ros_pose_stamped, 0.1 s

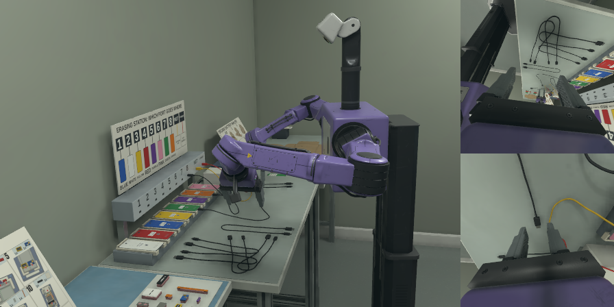R 387 -357 69, 1 -10 -100, 100 9 0, 40. L 397 329 241, -12 -56 -82, 98 -21 0, 84. Base. Camera 316 1574 691, 9 -97 -24, -100 -8 -5
right_pose: {position: {x: 0.3874, y: -0.3566, z: 0.0689}, orientation: {x: 0.675, y: 0.736, z: -0.033, w: 0.036}}
right_gripper: {position: 0.0397}
left_pose: {position: {x: 0.3973, y: 0.3291, z: 0.2411}, orientation: {x: 0.743, y: 0.598, z: -0.235, w: 0.189}}
left_gripper: {position: 0.0840}
base: {forward: 0.0000, left: 0.0000, turn_left: 0.000}

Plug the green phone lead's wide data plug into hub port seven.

right_pose: {position: {x: 0.3877, y: -0.3571, z: 0.0661}, orientation: {x: 0.675, y: 0.736, z: -0.036, w: 0.037}}
left_pose: {position: {x: 0.3978, y: 0.3296, z: 0.2408}, orientation: {x: 0.743, y: 0.598, z: -0.235, w: 0.189}}
base: {forward: 0.0001, left: 0.0000, turn_left: 0.000}
